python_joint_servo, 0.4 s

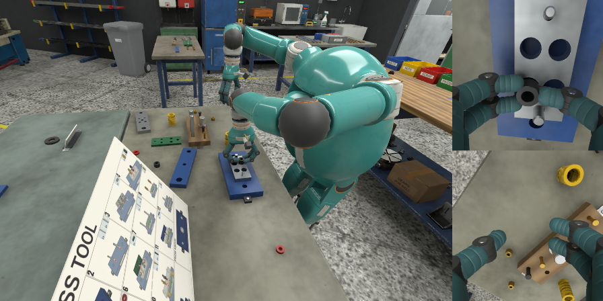R joints 94 72 -62 129 104 -93 34, 344 -180 169, 0 0 -100, 71 71 0, 45, tips 0 -32 146, 12 31 147, -12 30 146. L joints 97 53 -86 119 -87 77 86, 356 98 45, -8 1 -100, 100 0 -8, 12, tips 0 17 129, 12 -12 130, -12 -12 131. Torso joints 471. Base. Camera 552 735 553, -17 -80 -57, -98 19 3
right.servo_j([1.636, 1.256, -1.088, 2.254, 1.822, -1.626, 0.598])
right.gripper.move(0.045)
right.move_thumb(0.000, -0.032, 0.146)
right.move_index(0.012, 0.031, 0.147)
right.move_middle(-0.012, 0.030, 0.146)
left.servo_j([1.689, 0.918, -1.503, 2.081, -1.515, 1.346, 1.497])
left.gripper.move(0.012)
left.move_thumb(0.000, 0.017, 0.129)
left.move_index(0.012, -0.012, 0.130)
left.move_middle(-0.012, -0.012, 0.131)
torso.move(0.471)
base.move(0.000, 0.000, 0.000)

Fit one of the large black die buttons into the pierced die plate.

right.servo_j([1.636, 1.255, -1.088, 2.253, 1.822, -1.626, 0.598])
right.move_middle(-0.012, 0.029, 0.146)
left.servo_j([1.679, 0.912, -1.510, 2.078, -1.529, 1.339, 1.498])
left.gripper.move(0.000)
left.move_thumb(0.000, 0.014, 0.127)
left.move_index(0.012, -0.007, 0.128)
left.move_middle(-0.012, -0.008, 0.129)
